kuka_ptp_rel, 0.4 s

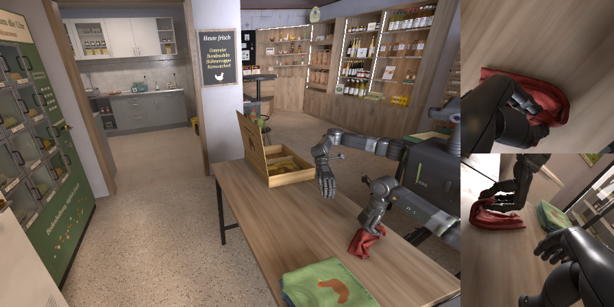R joints 98 67 -84 107 122 -47 -40, 500 -185 902, 12 29 -95, 35 88 31, 62, tips 15 8 124, 21 85 125, 4 85 125, -12 86 121, -28 88 109. L joints 93 20 -76 100 83 -102 66, 429 21 848, -56 11 -82, -81 16 57, 3, tips 14 -33 125, 21 -51 126, 4 -51 126, -13 -47 121, -28 -49 110. Torso joints 171. Base. Camera 1169 528 1543, -23 -88 -42, -96 28 -6

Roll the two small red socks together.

R: PTP_REL {A1 0.34, A2 0.09, A3 0.13, A4 0.17, A5 -0.04, A6 -0.18, A7 0.30}
R: GRIP(62.1)
L: PTP_REL {A1 2.56, A2 -0.90, A3 -2.90, A4 -4.16, A5 4.52, A6 1.17, A7 -1.99}
L: GRIP(0.0)
SET_torso({t1 -1.7})
